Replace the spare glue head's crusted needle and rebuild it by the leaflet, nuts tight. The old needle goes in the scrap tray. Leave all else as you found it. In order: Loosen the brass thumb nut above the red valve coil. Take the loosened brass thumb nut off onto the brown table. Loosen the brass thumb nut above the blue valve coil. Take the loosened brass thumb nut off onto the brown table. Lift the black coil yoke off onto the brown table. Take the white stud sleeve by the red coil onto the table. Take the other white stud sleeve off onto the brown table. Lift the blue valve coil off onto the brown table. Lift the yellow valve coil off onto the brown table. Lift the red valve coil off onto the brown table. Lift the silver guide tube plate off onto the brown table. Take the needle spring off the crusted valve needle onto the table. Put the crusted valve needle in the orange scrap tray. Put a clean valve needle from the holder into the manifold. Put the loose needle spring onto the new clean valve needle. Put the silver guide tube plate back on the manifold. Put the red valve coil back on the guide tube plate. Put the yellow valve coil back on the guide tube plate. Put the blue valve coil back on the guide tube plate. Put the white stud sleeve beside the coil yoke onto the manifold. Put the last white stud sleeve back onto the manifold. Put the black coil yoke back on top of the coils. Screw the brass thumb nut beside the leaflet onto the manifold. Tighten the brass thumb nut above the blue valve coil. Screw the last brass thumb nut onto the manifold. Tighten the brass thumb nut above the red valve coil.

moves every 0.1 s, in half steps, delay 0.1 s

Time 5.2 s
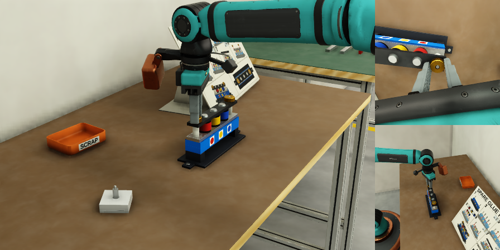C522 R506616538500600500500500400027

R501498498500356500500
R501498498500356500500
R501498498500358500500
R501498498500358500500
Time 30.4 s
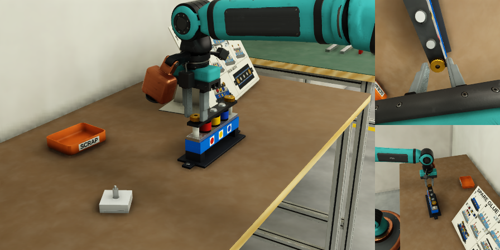C522 R505615538501600500565500424035

R501498498500640500500
R501498498502640501500
R501498498502640501500
R502498497502640501500
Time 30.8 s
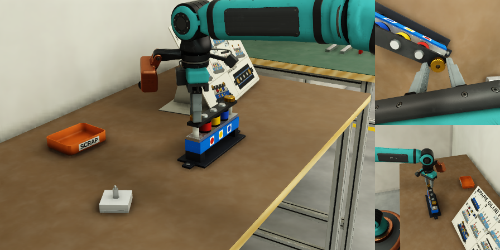C522 R505615538500600500490500400035

R502498497500640500500
R501498498500640500500
R501498498500640500500
R501498498502640501500
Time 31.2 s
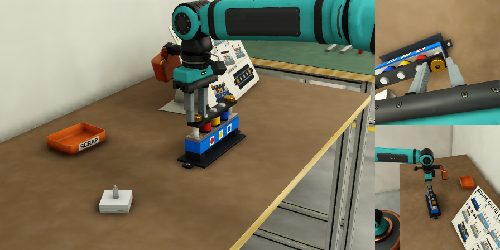C522 R506615538500600499428500431035

R501498498501640498500
R501496498501640498500
R501496498501640498500
R501498498500642500500
